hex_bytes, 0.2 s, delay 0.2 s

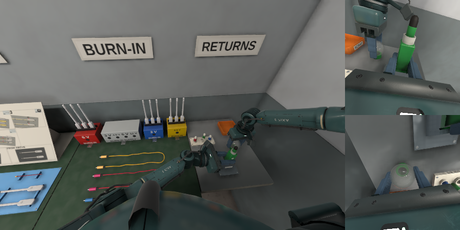R 335 561 382, -1 100 1, -98 -1 -18, 56. L 264 518 281, 98 15 11, 11 0 -99, 27. Base. Camera 594, 0 67 74, 100 0 0

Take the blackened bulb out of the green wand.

7FD8036E080080080061C800800800800800800CE9800800800
